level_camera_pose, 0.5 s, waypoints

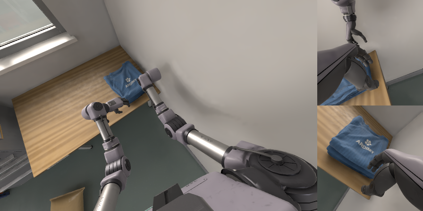R -90 711 428, 9 99 -11, -65 14 75, 50, tips 15 14 124, 23 79 125, 5 79 125, -14 79 122, -35 80 110. L -240 705 250, 17 98 9, -70 19 -69, 50, tips 15 -14 124, 23 -79 125, 5 -79 126, -14 -80 122, -35 -79 109. Base. Camera 874, 0 93 36, 100 0 0
R478678357509599489435514575050t500500500i500500500m500500500r500500500l500500500 L440676313517598509430519431050t500500500i500500500m500500500r500500500l500500500 B500500500

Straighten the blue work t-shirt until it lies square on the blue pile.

R477678357509599489435514575051t500499500m500501500r501500500l500500499 L440676313517598510430519431050i500500501 B420486501
